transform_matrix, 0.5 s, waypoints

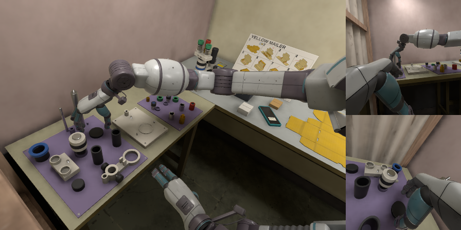R 848 -53 51, 0 0 -100, 82 58 0, 73, tips 22 11 154, 33 104 155, 9 104 155. L 458 18 31, 32 -60 -73, -89 9 -46, 119, tips 21 14 152, 30 -130 154, 6 -130 154. Base. Camera 402 366 636, 22 -72 -65, -91 -39 13
right matrix: -0.579 0.815 0.005 0.848 0.815 0.579 -0.002 -0.053 -0.004 0.003 -1.000 0.051; gripper: 0.073; thumb: 0.022 0.011 0.154; index: 0.033 0.104 0.155; middle: 0.009 0.104 0.155
left matrix: -0.338 -0.886 0.319 0.458 -0.796 0.088 -0.599 0.018 0.502 -0.456 -0.735 0.031; gripper: 0.119; thumb: 0.021 0.014 0.152; index: 0.030 -0.130 0.154; middle: 0.006 -0.130 0.154
base: 0.000 0.000 0.000

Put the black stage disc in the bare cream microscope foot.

right matrix: -0.572 0.819 -0.037 0.848 0.820 0.571 -0.032 -0.058 -0.005 -0.049 -0.999 0.018; gripper: 0.074; middle: 0.009 0.104 0.154
left matrix: -0.338 -0.885 0.319 0.458 -0.796 0.088 -0.599 0.018 0.502 -0.456 -0.735 0.031; thumb: 0.021 0.013 0.152
